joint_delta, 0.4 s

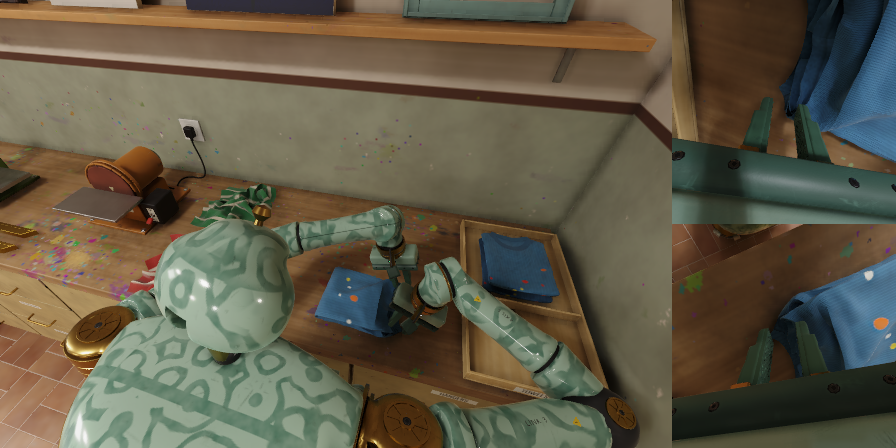R joints 83 69 -64 134 -114 102 -141, 392 -220 51, -1 30 -95, 12 95 30, 26. L joints 97 -18 -75 54 111 -100 -79, 514 -206 54, 0 -31 -95, 0 95 -31, 24. Torso joints 218. Base. Camera -14 -197 738, 69 23 -68, 30 -95 -1

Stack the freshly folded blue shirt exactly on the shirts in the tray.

R587467493488468630533504 L529522523528537471534506 B500500500
